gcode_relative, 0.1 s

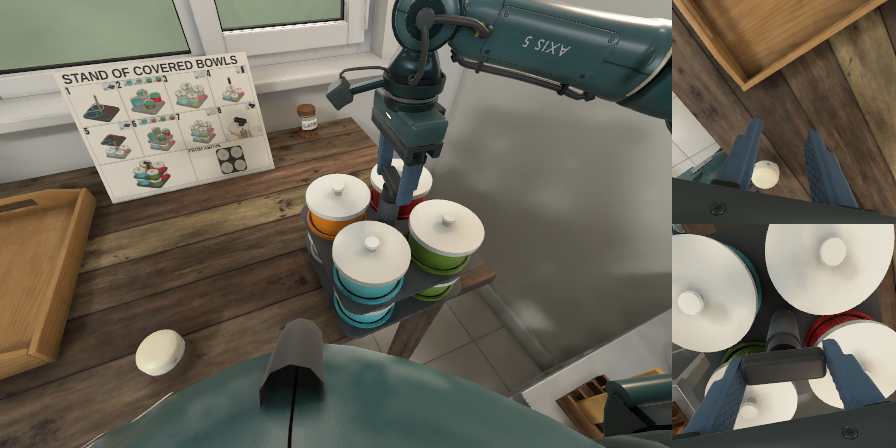R 427 -132 222, 0 0 -100, 99 17 0, 65. L 373 430 247, 0 0 -100, 87 -48 0, 36. Base. Camera 108 -9 487, 67 -7 -74, -11 -99 0

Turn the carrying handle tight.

T1 G91 G1 X0.0 Y0.0 Z0.0 A0.0 B0.1 C-4.4 S55.1
